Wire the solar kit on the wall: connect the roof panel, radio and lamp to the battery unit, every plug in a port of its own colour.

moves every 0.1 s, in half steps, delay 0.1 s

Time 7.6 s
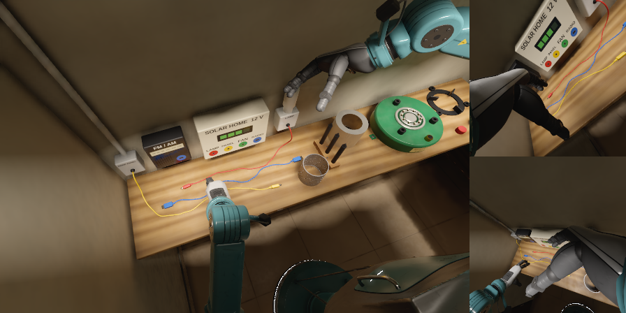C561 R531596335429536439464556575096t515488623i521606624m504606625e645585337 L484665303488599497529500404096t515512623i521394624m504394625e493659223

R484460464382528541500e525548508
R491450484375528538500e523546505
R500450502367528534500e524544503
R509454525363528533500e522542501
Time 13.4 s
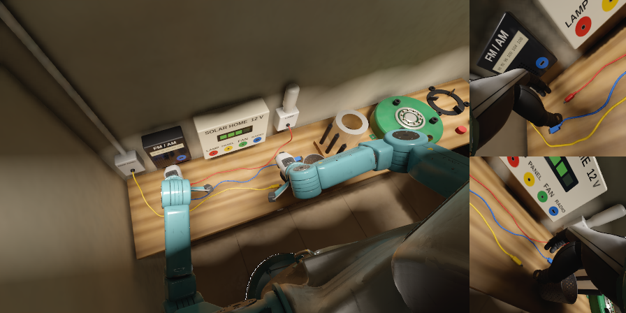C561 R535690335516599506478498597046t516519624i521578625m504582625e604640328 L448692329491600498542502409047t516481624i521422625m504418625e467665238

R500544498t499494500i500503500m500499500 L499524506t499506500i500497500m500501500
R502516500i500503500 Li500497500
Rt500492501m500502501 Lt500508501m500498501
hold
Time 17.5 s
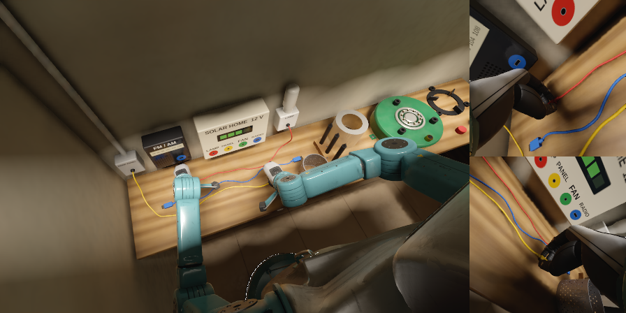C561 R527696336515598509462497593007t516537623i521559625m504560625e600640327 L451701336491600499542503409007t515463623i520441625m505440625e471666243

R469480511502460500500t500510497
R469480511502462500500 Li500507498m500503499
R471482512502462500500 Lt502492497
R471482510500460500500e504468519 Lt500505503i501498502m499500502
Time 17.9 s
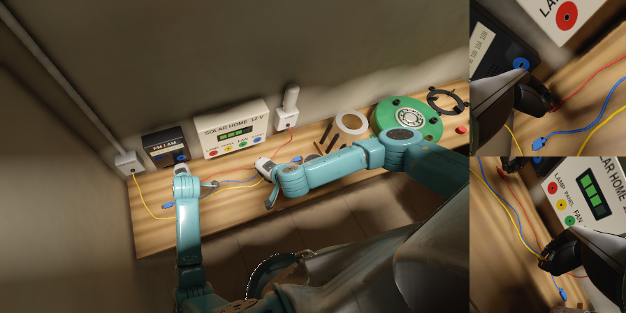C561 R520692338512598514438496578007t516536623i521558625m504560625e601635331 L451701336491600499542503409000t515455621i520446623m505446623e471666243

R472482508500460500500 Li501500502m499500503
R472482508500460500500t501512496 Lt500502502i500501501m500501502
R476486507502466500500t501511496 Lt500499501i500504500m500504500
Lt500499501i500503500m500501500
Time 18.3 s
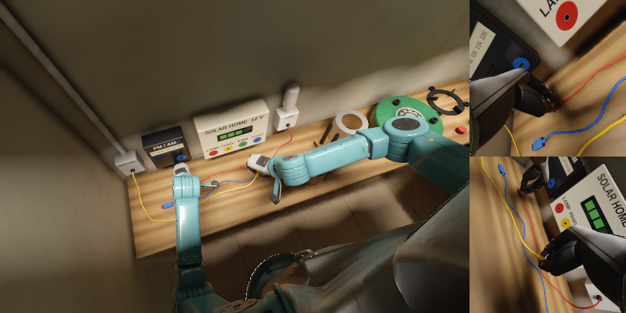C561 R514688340508598517418496557007t516537623i521558625m504560625e602629334 L451701336491600499542503409000t515459624i521446625m504446625e471666243

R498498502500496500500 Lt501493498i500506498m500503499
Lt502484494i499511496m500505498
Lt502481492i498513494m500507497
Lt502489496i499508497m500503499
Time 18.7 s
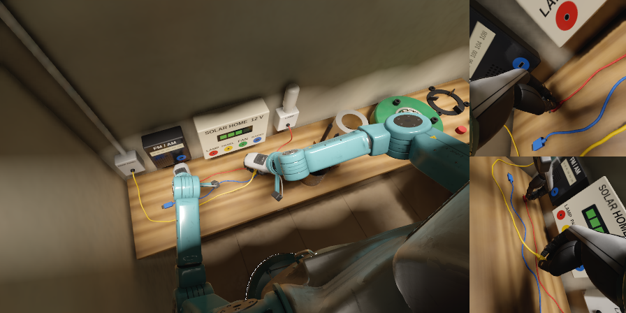C561 R513688341507598518415496553007t516537623i521558625m504560625e602629334 L451701336491600499542503409000t515456624i521448625m504450624e471666243

R496498499500494500500 L494492492t502494497i500505498m501500500
R490494500500484500500 L486482478t501505500i501495500m500492501
R483490502500474500500 L482476471t500516500i501484501m500489500
R479488501502468500500 L480476469t500518501i501483501m500485501
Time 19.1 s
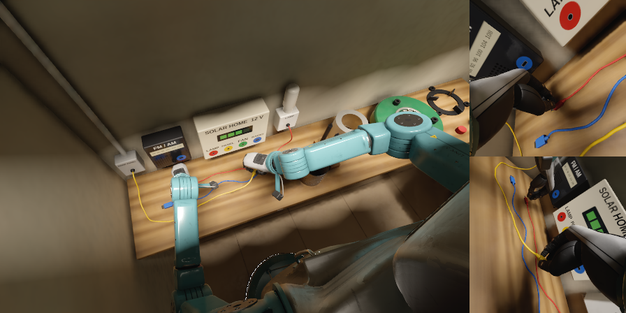C561 R512687341505598519411496546007t516537623i521558625m504560625e602627335 L449698333491600499542503409000t514458623i521446625m504446625e469666240

R477490501502466498500 L486482478i500489501m500489501
R477488501500464498500 L494492490i500496499
R477488503500464500500
R477488503500464500500 Lt501500500i499501499
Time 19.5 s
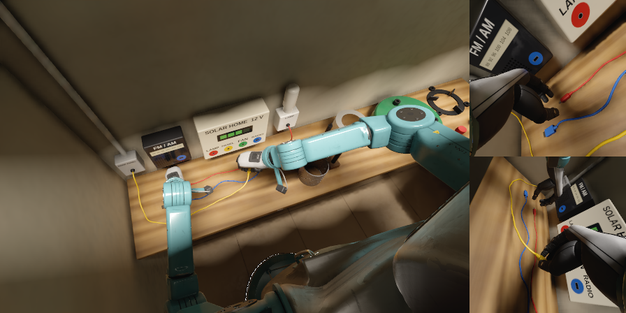C561 R507684341501598520403497522007t516537623i521558625m504560625e600622337 L447695329491600499542503409027t514474624i522432626m504433626e468665238

R477488501500464500500e484466507
R477486501500464500500
R477486503502464500500
R477488503502464498500
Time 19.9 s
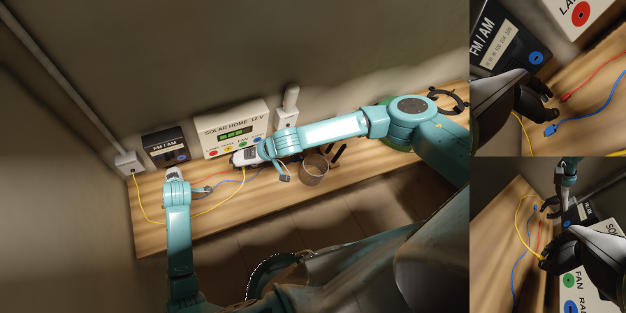C561 R502682342496598520400497496007t516537623i521558625m504560625e596616338 L447695329491600499542503409027t515474624i521433625m504433626e468665238

R476488507500466498500
R474488517500468500500
R473490527500474500500i499491497
R478496536500484500500t500513496i499490496
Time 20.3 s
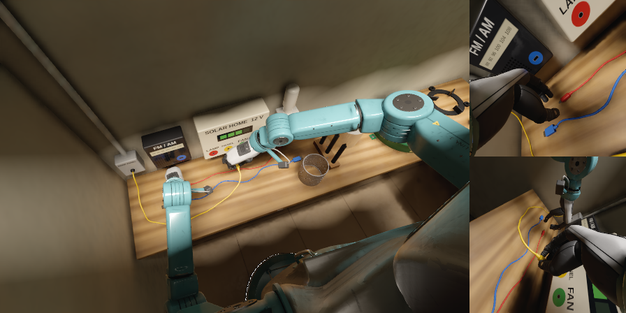C561 R496679345492598520404497472007t516537623i521558625m504560625e590615336 L447695329491600499542503409027t515474624i521433625m504433626e468665238

R487498532t501515494i499489495m501495498
Rt501516494i500488495
R500500502502500500500t501513495i500491496m500496498
Rt500510497i500492497m500497499
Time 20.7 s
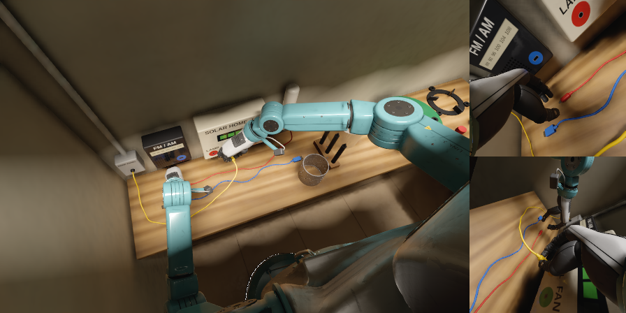C561 R494679349491598519405497468007t516537623i521558625m505560625e588616334 L447695329491600499542503409027t515474624i521433625m504433626e468665238

hold
hold
hold
R496500507500502500500
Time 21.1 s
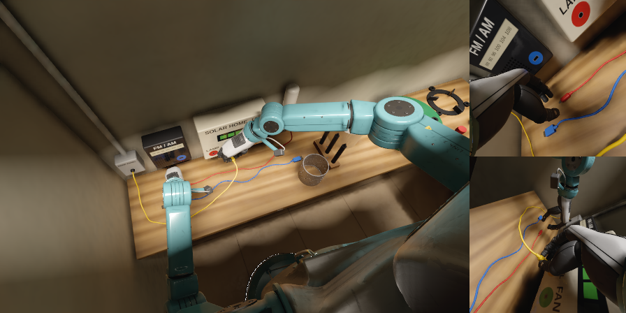C561 R493679349491598520405497468007t516537623i521558625m504560625e588616335 L447695329491600499542503409027t515474624i521433625m504433626e468665238

R493500513
R493500513500504500500
R496500509500504500500
R498498508
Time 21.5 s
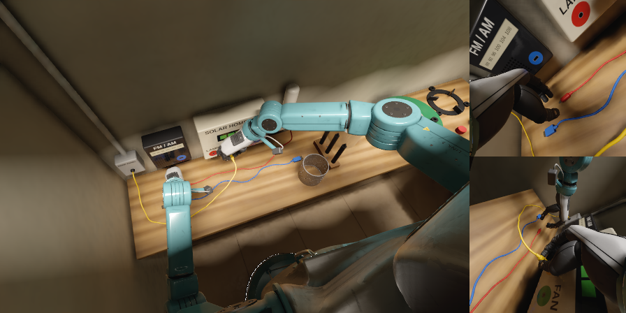C561 R492679352491598520405497470007t516537623i521558625m504560625e586616334 L447695329491600499542503409027t515474624i521433625m504433626e468665238

R497500505
R497500503
R498500502
Rt501513496i499491497
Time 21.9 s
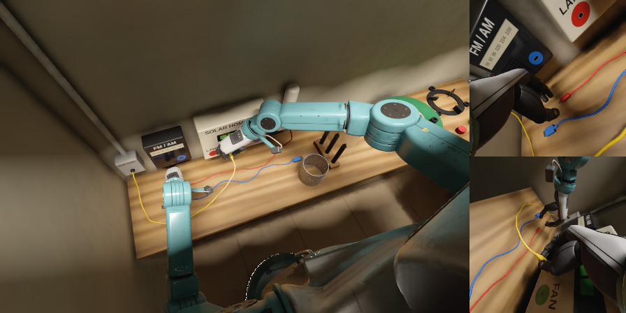C561 R492679352491598520404497471007t516536624i521558625m504560625e585616333 L447695329491600499542503409027t515474624i521433625m504433626e468665238

R499502504t501514494i499490496m500496498
R501502504t501516494i499488496
R503500505
R503498507t500515494
